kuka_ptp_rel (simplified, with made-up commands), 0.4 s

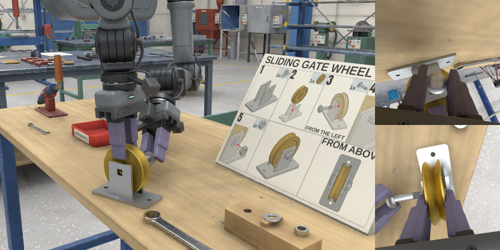R joints 93 37 -115 100 -64 -4 -50, 484 -197 97, 6 3 -100, 38 -93 0, 24. L joints 4 3 -43 101 -5 -53 -28, 454 -115 57, 55 -51 -67, 84 33 43, 29. Torso joints 513. Base. Camera 1181 -567 355, -77 58 -25, 60 80 1

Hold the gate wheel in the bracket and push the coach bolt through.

R: GRIP(0.0)
L: PTP_REL {A1 2.79, A2 -2.79, A3 -1.82, A4 -4.39, A5 1.96, A6 0.65, A7 -0.46}
L: GRIP(0.5)
